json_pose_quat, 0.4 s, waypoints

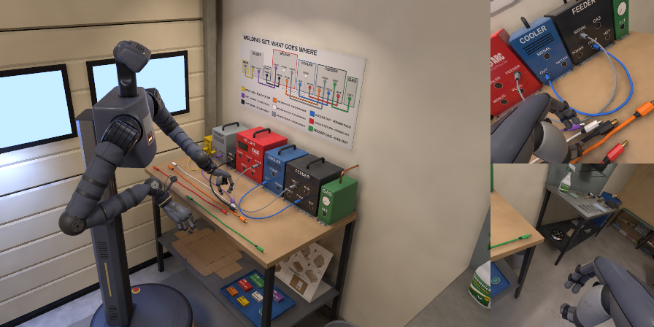R 289 -201 985, 16 10 -98, 86 -50 9, 23, tips 15 28 124, 24 66 126, 6 66 125, -10 41 66, -22 39 60. L 426 231 912, 13 -19 -97, -85 -53 -1, 26, tips 15 -26 125, 24 -67 126, 7 -68 125, -10 -40 66, -22 -40 59. Base. Camera 505 -1532 1938, 1 90 -44, 100 0 3
{"right": {"position": [0.289, -0.201, 0.985], "rotation": [0.005, -0.861, -0.500, -0.095], "gripper": 0.023, "thumb": [0.015, 0.028, 0.124], "index": [0.024, 0.066, 0.126], "middle": [0.006, 0.066, 0.125], "ring": [-0.010, 0.041, 0.066], "little": [-0.022, 0.039, 0.060]}, "left": {"position": [0.426, 0.231, 0.912], "rotation": [0.053, 0.869, -0.482, 0.104], "gripper": 0.026, "thumb": [0.015, -0.026, 0.125], "index": [0.024, -0.067, 0.126], "middle": [0.007, -0.068, 0.125], "ring": [-0.010, -0.040, 0.066], "little": [-0.022, -0.040, 0.059]}, "base": [0.000, 0.000, 0.000]}

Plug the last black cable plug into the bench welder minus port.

{"right": {"index": [0.024, 0.065, 0.126], "middle": [0.007, 0.066, 0.125], "ring": [-0.010, 0.041, 0.065], "little": [-0.021, 0.039, 0.060]}, "left": {"position": [0.442, 0.235, 0.904], "rotation": [0.059, 0.870, -0.479, 0.105], "gripper": 0.027, "little": [-0.022, -0.040, 0.060]}}
